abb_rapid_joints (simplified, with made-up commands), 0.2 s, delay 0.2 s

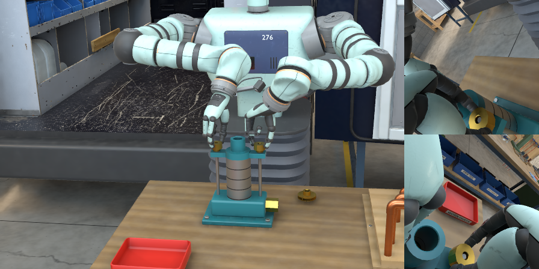R joints 92 37 -78 102 98 -119 150, 506 -52 195, 0 0 -100, 90 -44 0, 15, tips 13 20 105, 12 57 106, 5 37 62. L joints 79 36 -58 70 144 -100 -38, 505 51 194, 0 0 -100, 44 90 0, 12, tips 13 -22 104, 13 -57 105, 6 -37 60. Torso joints 299. Base. Camera 1831 192 673, -93 -20 -32, -19 98 -4
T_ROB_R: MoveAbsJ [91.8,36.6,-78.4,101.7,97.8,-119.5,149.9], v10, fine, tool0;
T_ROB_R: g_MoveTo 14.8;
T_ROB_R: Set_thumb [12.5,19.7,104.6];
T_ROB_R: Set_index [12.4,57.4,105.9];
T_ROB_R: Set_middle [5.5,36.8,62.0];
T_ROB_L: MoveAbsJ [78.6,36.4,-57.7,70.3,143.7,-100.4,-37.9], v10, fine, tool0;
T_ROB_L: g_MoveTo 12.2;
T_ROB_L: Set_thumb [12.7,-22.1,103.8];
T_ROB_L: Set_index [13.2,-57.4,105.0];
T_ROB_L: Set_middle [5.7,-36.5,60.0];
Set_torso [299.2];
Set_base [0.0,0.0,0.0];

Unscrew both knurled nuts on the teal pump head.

T_ROB_R: MoveAbsJ [79.6,44.7,-66.3,109.0,80.6,-96.1,100.2], v300, fine, tool0;
T_ROB_R: g_MoveTo 0.0;
T_ROB_R: Set_thumb [14.0,38.8,99.4];
T_ROB_R: Set_index [15.0,41.9,100.3];
T_ROB_R: Set_middle [5.5,36.9,57.5];
T_ROB_L: MoveAbsJ [75.9,47.1,-60.7,91.1,118.1,-72.1,-4.6], v500, fine, tool0;
T_ROB_L: g_MoveTo 0.0;
T_ROB_L: Set_thumb [14.7,-37.1,99.8];
T_ROB_L: Set_index [15.2,-42.4,101.0];
T_ROB_L: Set_middle [5.7,-36.6,55.4];
Set_base [-0.1,0.1,0.0];
